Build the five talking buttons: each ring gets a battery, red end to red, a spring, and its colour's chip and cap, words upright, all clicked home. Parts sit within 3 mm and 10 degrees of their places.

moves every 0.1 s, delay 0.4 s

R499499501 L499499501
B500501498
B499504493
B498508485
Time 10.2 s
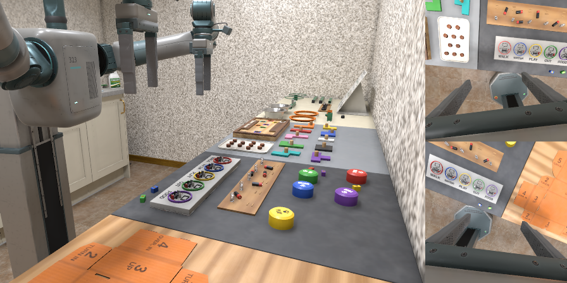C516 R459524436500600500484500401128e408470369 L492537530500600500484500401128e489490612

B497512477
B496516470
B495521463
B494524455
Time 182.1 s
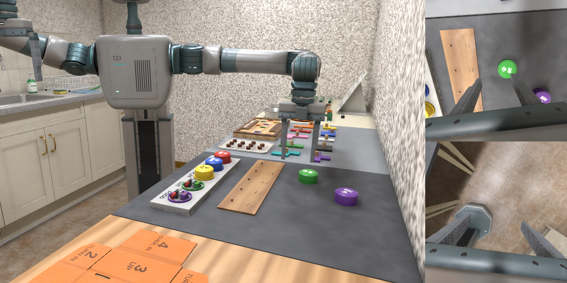C516 R350524496500600500400500501128e276470536 L568584479499600500595501469073e584514563

hold
hold
hold
hold
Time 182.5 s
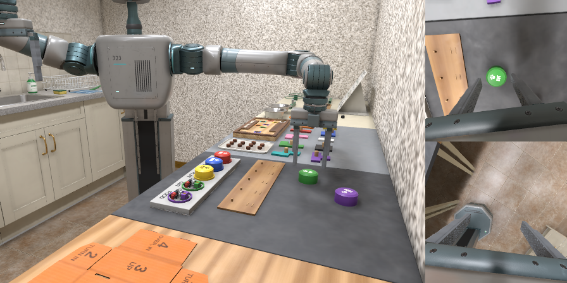C516 R350524496500600500400500501128e276470536 L574588479499600500595501469073e584514564

L499498500
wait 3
L499506501
L498513501
L498519502
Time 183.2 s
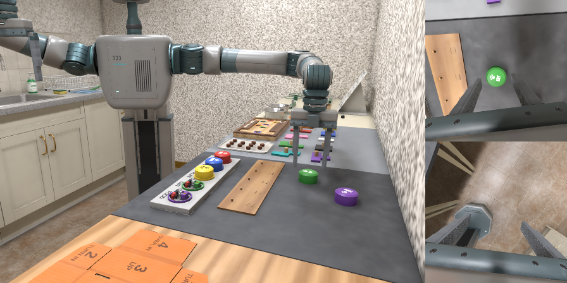C516 R350524496500600500400500501128e276470536 L574588479499600500595500469073e584514564

L499518501
L500514501
L500510501
hold
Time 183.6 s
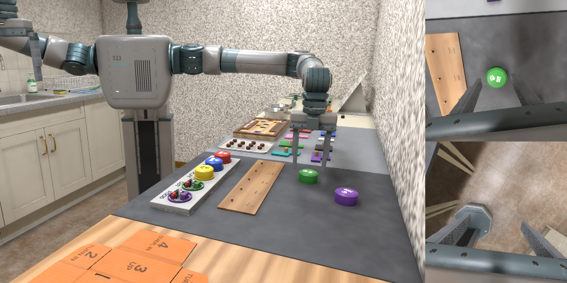C516 R350524496500600500400500501128e276470536 L573592479499600500595500469073e584515563

L499503501
L499500501
hold
hold
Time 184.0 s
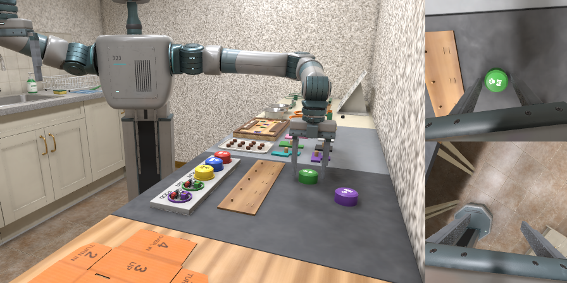C516 R350524496500600500400500501128e276470536 L573597479499600500595500469073e584516563

L499498501500500500460
L499498501500500500460
L499499501500500500460
L499499501500500500490
L499499501500500500490
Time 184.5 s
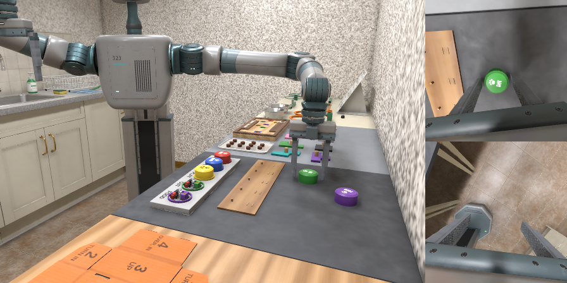C516 R350524496500600500400500501128e276470536 L573597479499600500595500469073e584516563

L500499501500500500490
hold
hold
L499499501
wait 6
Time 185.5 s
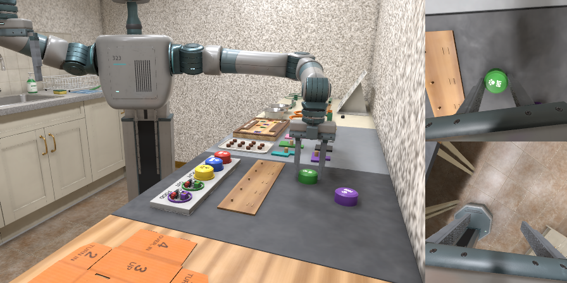C516 R350524496500600500400500501128e276470536 L573597479499600500595501469056e584516563

hold
L500494501500501499500
L499489501500502499500
L492482499500510499500
L484478498500521500500
L472477495500532500500
L463479493500539500500
L456482492500542500500e495497481
L454484491500543500500
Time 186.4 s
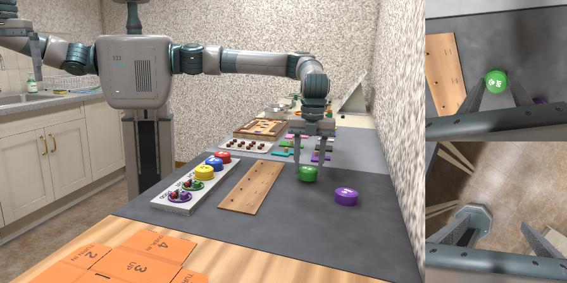C516 R350524496500600500400500501128e276470536 L571592479500600500591500459056e584515563

L454486491500543500500
L453488491500544500500
L453490491501544500500
L453490491501544501500
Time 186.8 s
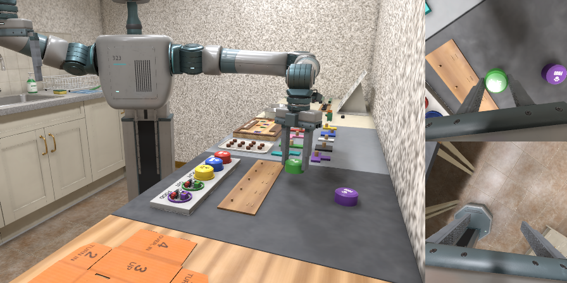C516 R350524496500600500400500501128e276470536 L560587476501600500566499425056e583515559

L453491491501543501500
L453491491500543501500
L452492491499543500500e485500469
L453493491499543500500e484499469
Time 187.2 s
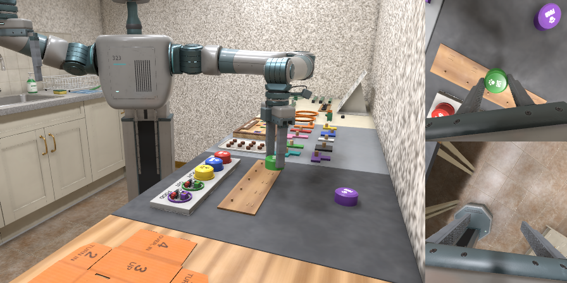C516 R350524496500600500400500501128e276470536 L542583472501600500513500401056e579515548

L452494491500543500500e481500466
L453495491500543500500e480500466
L452496491500544501500
L453497491500544501500
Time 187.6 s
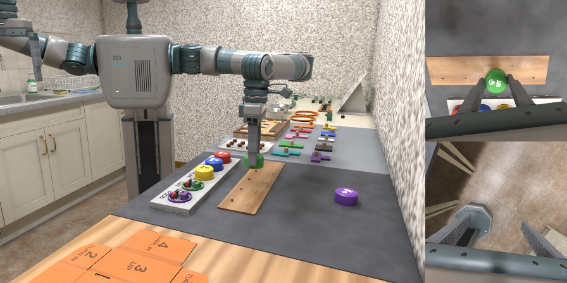C516 R350524496500600500400500501128e276470536 L525580468500600499461500408056e575515538

L453498491500543501500
L453499491500543500500
L455501491500541500500
L458503492499538500500
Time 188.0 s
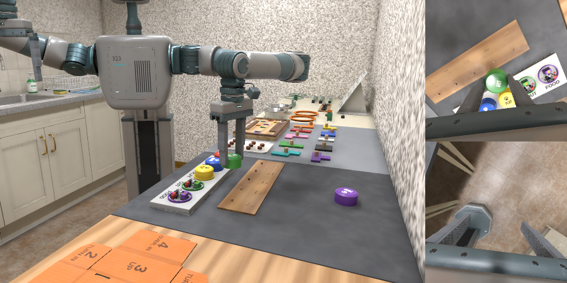C516 R350524496500600500400500501128e276470536 L509579465500600500420500440056e568515527

L465506494499530500500
L473508495499521500500
L482509497500511500500
L490509499
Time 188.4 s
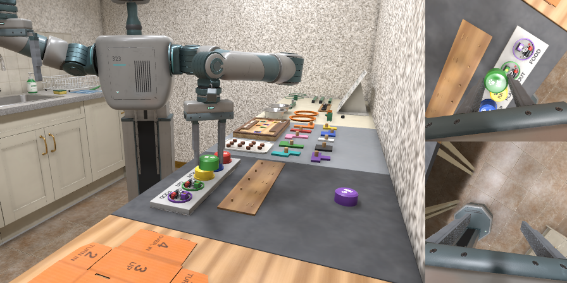C516 R350524496500600500400500501128e276470536 L493579461500600500401500486056e558517516

hold
hold
L500500501
hold
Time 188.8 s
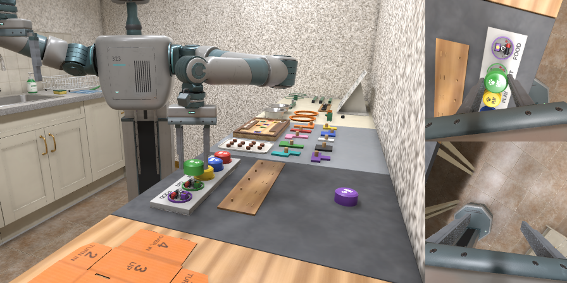C516 R349524496500600500400500501128e276470536 L486582460500600500400500505056e554518511

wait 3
L501499501
hold
hold
L502505501500501500500
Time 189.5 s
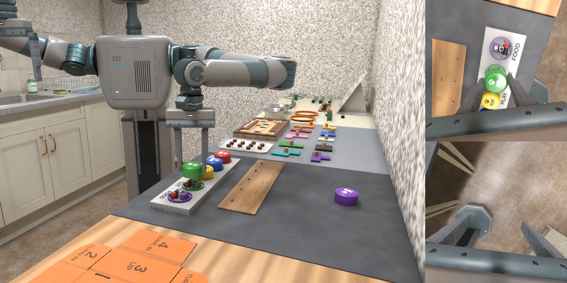C516 R349524496500600500400500501128e276470536 L485583460500600500400500505056e553519511

L502512501
L502516501
L501515500
L500513501
L500512501
L500511501
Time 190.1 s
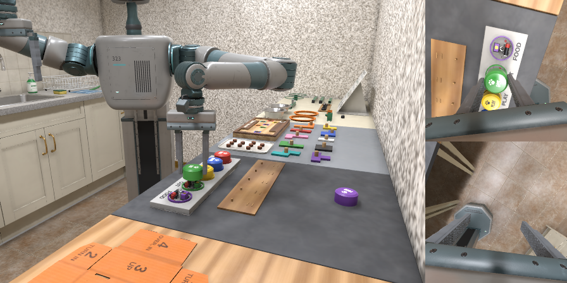C516 R349524496500600500400500501128e276470536 L486586460500600500400500506056e553520511

L500512501
L500516501
L500518501e497504498
L500517501e497504498
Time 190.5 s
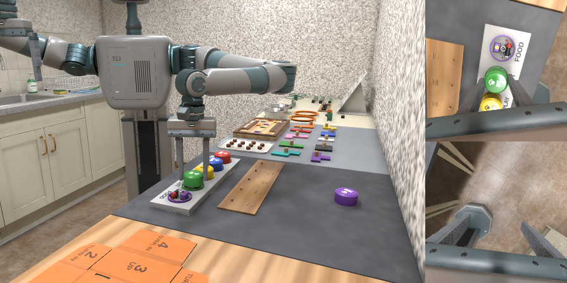C516 R350524497500600500400500501128e276470536 L486590459499600500400499506056e554522512

L499513501500500499490
L499508501500500498490
L501497501500500499490
L501494501500500500490
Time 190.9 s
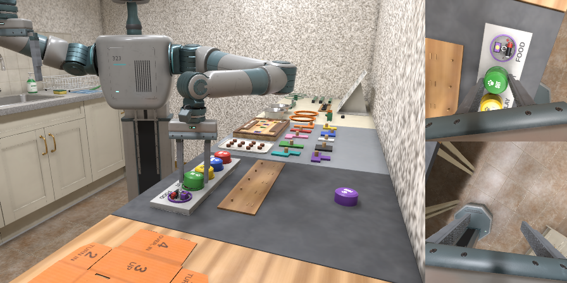C516 R350524497500600500400500500128e276470536 L486592459498600500400498506059e554523512

L501491501500500500490
hold
hold
hold
